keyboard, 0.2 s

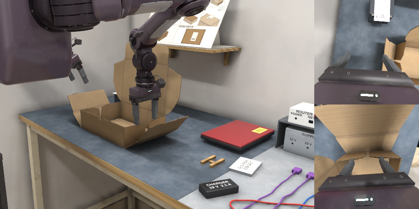R -35 351 1093, 3 100 2, -72 3 -70, 76. L -353 276 1431, 32 90 29, 73 -3 -68, 100. Base. Camera 1239, 0 26 96, 100 -2 0

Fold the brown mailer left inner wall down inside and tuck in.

R> z3 L> a11 f29 w17 e2 j1
